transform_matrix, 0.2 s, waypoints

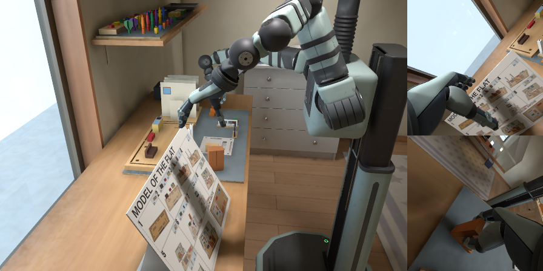R 496 -477 840, 20 -6 -98, -94 28 -21, 24, tips 13 21 104, 20 58 105, 6 58 105, -8 35 48. L 434 356 1105, 0 0 -100, -100 0 0, 81, tips 13 10 103, 18 -89 104, 3 -89 105, -11 -90 102. Base. Camera 312 1104 1458, 14 -88 -46, -99 -15 -1
right matrix: -0.290 -0.936 0.202 0.496 -0.957 0.283 -0.060 -0.477 -0.001 -0.211 -0.978 0.840; gripper: 0.024; thumb: 0.013 0.021 0.104; index: 0.020 0.058 0.105; middle: 0.006 0.058 0.105; ring: -0.008 0.035 0.048
left matrix: 0.000 -1.000 -0.002 0.434 -1.000 0.000 0.001 0.356 -0.001 0.002 -1.000 1.105; gripper: 0.081; thumb: 0.013 0.010 0.103; index: 0.018 -0.089 0.104; middle: 0.003 -0.089 0.105; ring: -0.011 -0.090 0.102
base: 0.000 0.000 0.000

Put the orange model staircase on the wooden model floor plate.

right matrix: -0.288 -0.936 0.202 0.496 -0.958 0.282 -0.059 -0.477 -0.002 -0.211 -0.978 0.842; gripper: 0.010; thumb: 0.014 0.032 0.102; index: 0.019 0.052 0.104; middle: 0.005 0.052 0.103
